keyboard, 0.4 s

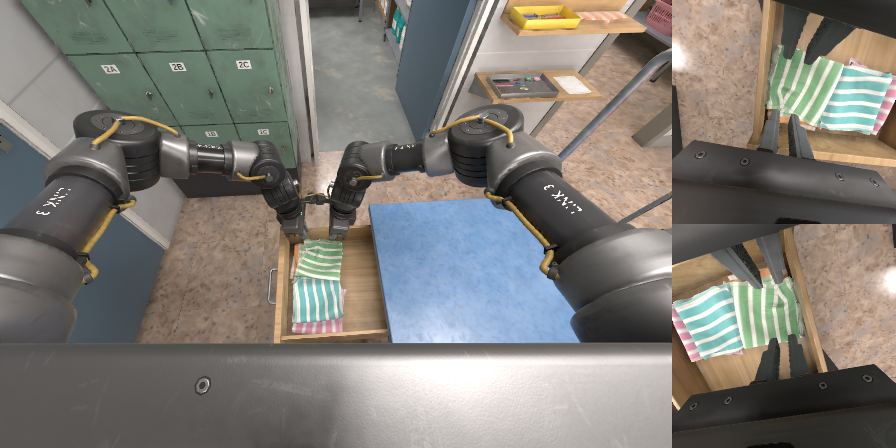R -11 673 388, -20 98 0, 2 0 100, 14. L -97 673 389, 18 98 0, -1 0 -100, 14. Base. Head 0 58. Camera 1547, 0 85 53, 100 0 0

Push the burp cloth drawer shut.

R> d3 r28 s2 L> a27 r12 s16 q2 l4
